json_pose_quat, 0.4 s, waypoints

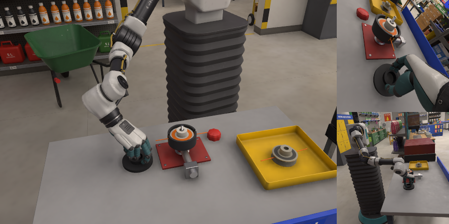R 458 -495 25, 0 0 -100, 76 65 0, 42, tips 15 18 124, 24 75 125, 6 75 125, -10 40 64, -21 39 57. Base. Camera 1110 -629 638, -77 29 -56, 38 93 -3
{"arm": {"position": [0.458, -0.495, 0.025], "rotation": [0.001, 0.420, 0.908, 0.000], "gripper": 0.042, "thumb": [0.015, 0.018, 0.124], "index": [0.024, 0.075, 0.125], "middle": [0.006, 0.075, 0.125], "ring": [-0.010, 0.040, 0.064], "little": [-0.021, 0.039, 0.057]}, "base": [0.000, 0.000, 0.000]}

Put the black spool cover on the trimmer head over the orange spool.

{"arm": {"position": [0.459, -0.494, 0.058], "gripper": 0.026, "thumb": [0.018, 0.054, 0.113], "index": [0.021, 0.056, 0.120], "middle": [0.006, 0.056, 0.119], "ring": [-0.010, 0.040, 0.061], "little": [-0.021, 0.039, 0.055]}}
